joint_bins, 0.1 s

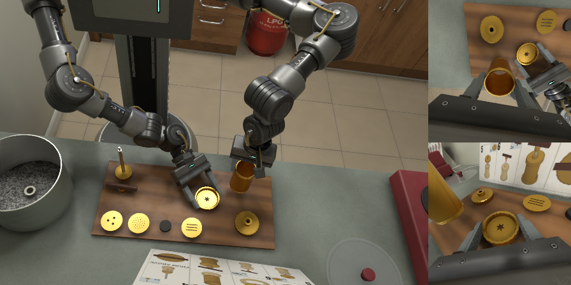R joints 68 -16 -123 67 5 -47 -75, 566 250 27, 71 55 -43, 61 -79 0, 73. L joints 107 42 -118 98 -72 10 131, 534 346 150, 0 0 -100, -24 -97 0, 60. Torso joints 741. Base. Camera 1007 141 980, -55 12 -82, 2 99 13

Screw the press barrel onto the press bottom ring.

128 128 128 128 129 129 128 147 132 119 130 124 126 135 142 116 127 128 128 128
